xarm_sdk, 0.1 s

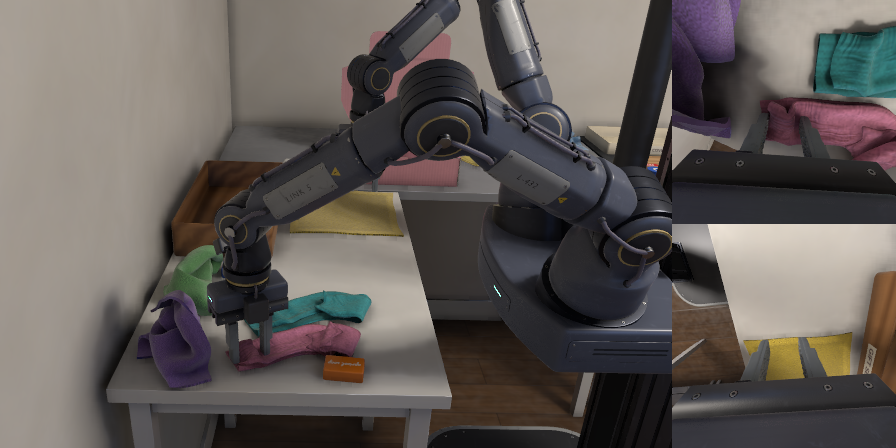R 399 -212 910, 0 0 -100, 100 -1 0, 36. L 591 184 786, 0 0 -100, -89 -45 0, 39. Base. Camera 489 971 1371, -3 -91 -42, -100 2 3
right.set_servo_cartesian([399.0, -211.7, 909.7, 179.8, 0.0, 89.4])
right.set_gripper_position(278)
left.set_servo_cartesian([590.7, 183.6, 785.7, 179.9, -0.2, -63.4])
left.set_gripper_position(301)
base.move(0.0, 0.0, 0.0)

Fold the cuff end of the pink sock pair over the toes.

right.set_servo_cartesian([399.1, -211.5, 909.9, 179.8, 0.0, 89.4])
left.set_servo_cartesian([587.0, 182.4, 782.4, 179.8, -0.1, -63.5])
left.set_gripper_position(255)
base.move(-0.1, -0.2, 0.0)
